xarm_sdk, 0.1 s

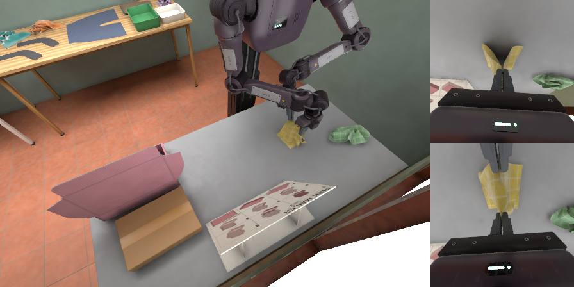R 394 17 98, 0 -1 -100, 5 100 -1, 3. L 296 26 105, 47 -2 -88, 4 100 0, 2. Base. Camera 734 -606 885, -52 23 -83, 46 88 -4
right.set_servo_cartesian([394.5, 17.1, 97.9, -179.6, -0.1, 177.1])
right.set_gripper_position(22)
left.set_servo_cartesian([296.1, 26.4, 105.1, 179.8, 28.3, 177.4])
left.set_gripper_position(18)
base.move(0.0, 0.0, 0.0)

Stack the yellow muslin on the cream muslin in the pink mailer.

right.set_servo_cartesian([393.8, 13.3, 122.5, -179.5, -0.9, 173.5])
right.set_gripper_position(0)
left.set_servo_cartesian([296.4, 27.9, 129.8, 179.8, 28.3, 173.9])
left.set_gripper_position(3)
base.move(0.1, 0.0, 0.0)
